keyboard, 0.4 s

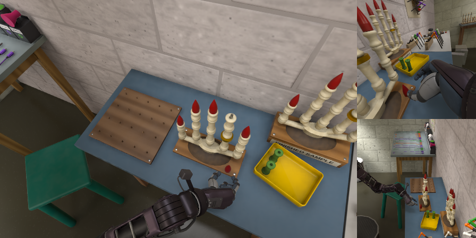R 84 613 168, 28 61 74, 93 0 -36, 17, tips 13 19 104, 13 60 105, 5 37 62, -8 34 55, -18 33 49. Base. Camera 672, -7 86 51, 100 8 0

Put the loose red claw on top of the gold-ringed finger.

> f6 s1 x1
